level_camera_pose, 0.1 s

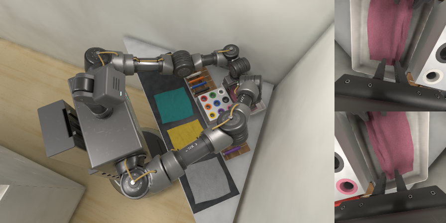R 346 1107 432, 10 99 4, 92 -11 37, 24. L 297 1108 556, 7 100 3, -93 8 -36, 24. Base. Camera 1969, -5 93 35, 100 6 0
R586777358510599504592489537024 L574777389507600503407508464024 B500500500

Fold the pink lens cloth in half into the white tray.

R587779358509600504592491537024 L574779389504600502407504464024
